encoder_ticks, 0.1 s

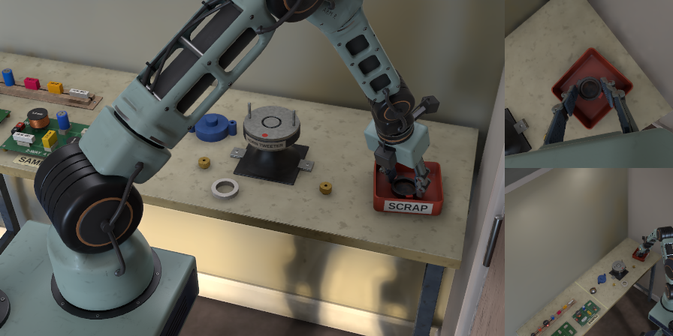R joints 40 48 4 99 20 11 -35, 538 -354 37, 37 -15 -92, -37 -93 0, 55. Torso joints 377. Base. Camera -527 -402 944, 72 24 -64, 30 -95 -2
2509,2594,2091,3172,2273,2176,1648,55,377,0,0,2048

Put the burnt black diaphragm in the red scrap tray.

2509,2594,2091,3172,2273,2176,1648,63,377,0,0,2048
